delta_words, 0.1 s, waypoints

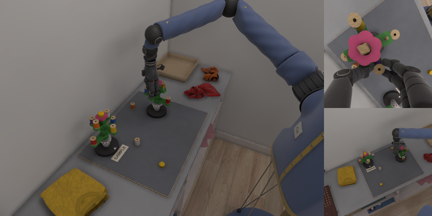R -29 790 1065, 3 100 -3, 45 -4 -89, 16, tips 0 -20 176, 15 19 178, -15 19 177. Base. Camera 987, 3 65 76, 100 -4 0

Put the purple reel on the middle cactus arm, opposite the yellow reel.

R down 3 tipleft 1 close 15t500510496i500492497m500492497 B500500500
